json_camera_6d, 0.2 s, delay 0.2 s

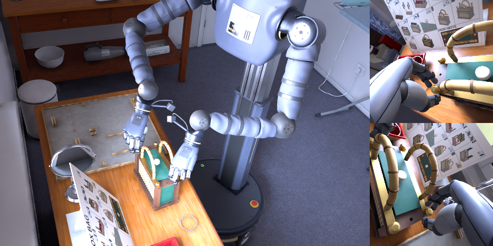R -176 91 1459, -9 74 66, -36 60 -72, 22, tips 15 28 125, 24 65 126, 6 65 125, -10 40 66, -21 39 59. L -26 190 1369, -9 74 66, 46 -56 69, 21, tips 15 -29 125, 24 -64 126, 6 -65 126, -10 -40 66, -21 -39 59. Base. Camera 1202, 9 -74 -67
{"right": {"position": [-0.176, 0.091, 1.459], "rotation": [0.928, 0.307, -0.213, -0.362, 0.596, -0.717], "gripper": 0.022, "thumb": [0.015, 0.028, 0.125], "index": [0.024, 0.065, 0.126], "middle": [0.006, 0.065, 0.125], "ring": [-0.010, 0.040, 0.066], "little": [-0.021, 0.039, 0.059]}, "left": {"position": [-0.026, 0.190, 1.369], "rotation": [-0.885, -0.367, 0.288, 0.457, -0.560, 0.691], "gripper": 0.021, "thumb": [0.015, -0.029, 0.125], "index": [0.024, -0.064, 0.126], "middle": [0.006, -0.065, 0.126], "ring": [-0.010, -0.040, 0.066], "little": [-0.021, -0.039, 0.059]}, "base": [0.000, 0.000, 0.000]}

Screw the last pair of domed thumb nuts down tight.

{"right": {"position": [-0.176, 0.091, 1.459], "rotation": [0.927, 0.308, -0.215, -0.364, 0.596, -0.715], "gripper": 0.022, "thumb": [0.016, 0.028, 0.125], "index": [0.024, 0.065, 0.126], "middle": [0.006, 0.065, 0.125], "ring": [-0.010, 0.040, 0.065], "little": [-0.021, 0.039, 0.059]}, "left": {"position": [-0.028, 0.190, 1.370], "rotation": [-0.884, -0.367, 0.289, 0.458, -0.560, 0.690], "gripper": 0.021, "thumb": [0.015, -0.029, 0.125], "index": [0.024, -0.064, 0.126], "middle": [0.006, -0.065, 0.126], "ring": [-0.010, -0.040, 0.066], "little": [-0.021, -0.039, 0.059]}, "base": [0.000, 0.000, 0.000]}
